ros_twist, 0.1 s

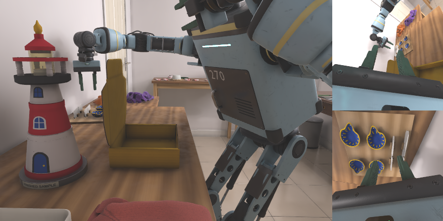R 582 -363 141, 0 1 -100, 100 4 0, 44. L 355 132 386, 10 -98 -17, -34 13 -93, 44. Base. Camera 624 684 287, -36 -90 -25, -93 37 1

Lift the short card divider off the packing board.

right_twist: {linear: {x: 0.040, y: -0.129, z: -0.142}, angular: {x: -0.03, y: -0.06, z: -0.72}}
right_gripper: {position: 0.044}
left_twist: {linear: {x: 0.021, y: -0.231, z: 0.091}, angular: {x: -0.48, y: 0.51, z: -0.23}}
left_gripper: {position: 0.044}
cmd_vel: {linear: {x: 0.000, y: 0.000}, angular: {z: 0.00}}
